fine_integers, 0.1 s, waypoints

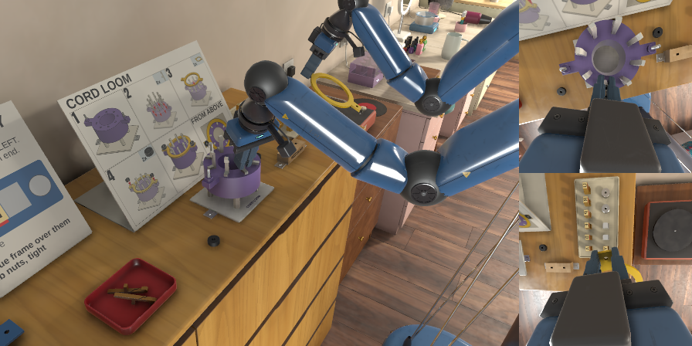R 597 -310 1195, 44 -7 -90, -18 -98 0, 23. L 672 116 1155, 26 -26 -93, -67 -74 2, 7. Camera 464 869 1676, 18 -80 -58, -97 -23 2
59677,-30957,119470,30124,-2678,7016,2341,67200,11569,115498,27449,-10554,5153,722

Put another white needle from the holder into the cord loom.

59978,-30724,119379,30122,-2666,6962,952,67226,11657,115061,27590,-10554,5220,17
